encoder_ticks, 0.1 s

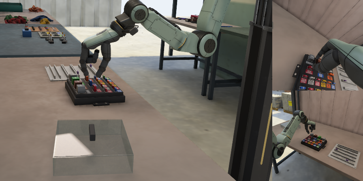R joints -31 11 107 -17 -79 21, 593 260 960, 10 0 -100, 99 13 10, 11, tips 20 35 149, 21 78 150, 8 53 82, -13 50 74. Torso joints 725. Base. Camera 464 1461 1269, -2 -96 -29, -100 1 6
1693,2175,3267,1858,1152,2286,11,20,35,149,21,78,150,8,53,82,-13,50,74,725,0,0,2048

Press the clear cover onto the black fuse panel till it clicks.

1667,2238,3208,1825,1125,2333,11,20,35,148,20,78,150,8,52,87,-13,49,79,725,0,0,2048
